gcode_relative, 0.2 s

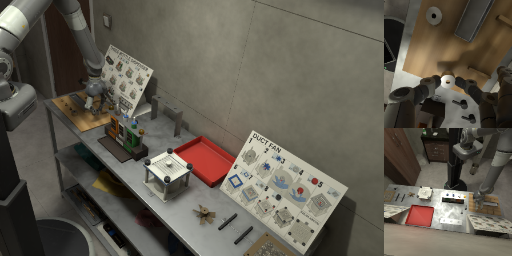R 534 -163 74, 0 0 -100, 95 -33 0, 25, tips 0 -26 175, 30 105 172, 0 23 178, -30 107 171. Base. Camera -779 -708 978, 82 2 -57, 11 -99 13

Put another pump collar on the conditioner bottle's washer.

G91 G1 X0.0 Y0.0 Z0.0 A0.0 B0.0 C0.0 S10.5
M100 (index) 0.0 -5.3 1.8
M100 (ring) 0.0 -5.5 3.6
